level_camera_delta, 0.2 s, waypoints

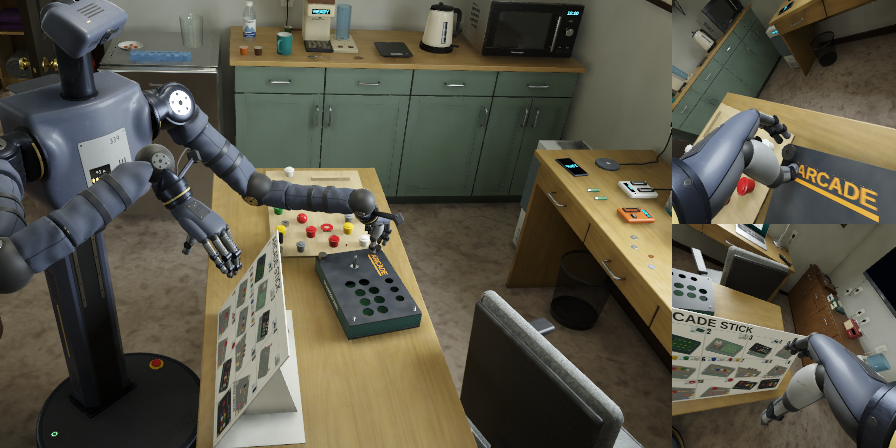R -200 778 1020, 0 100 0, 92 0 -39, 96, tips 15 -12 123, 21 106 124, 4 106 125, -13 107 122, -28 104 102. L 194 1060 1492, 1 100 0, -49 0 -87, 41, tips 15 -18 124, 24 -74 126, 7 -74 125, -10 -40 66, -21 -39 59. Base. Camera 1130, 4 55 83, 100 -7 0

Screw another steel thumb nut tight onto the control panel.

R500500500t500500500 L500500500500500500495t500496500i500505500m500504500r500500500l500500500 B500500500
